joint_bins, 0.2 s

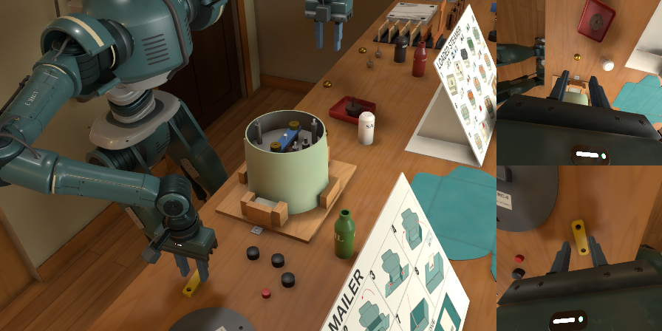R joints 79 72 -103 104 -100 67 117, 402 -377 22, 1 0 -100, -99 -13 -1, 34. L joints 113 58 -102 108 -76 94 -41, 426 267 255, 0 1 -100, 100 -1 0, 38. Torso joints 390. Base. Camera 882 -836 761, -45 66 -60, 86 50 -10

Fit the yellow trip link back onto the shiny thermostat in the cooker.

128 128 128 127 129 128 128 79 128 128 128 128 128 128 128 89 128 128 128 128
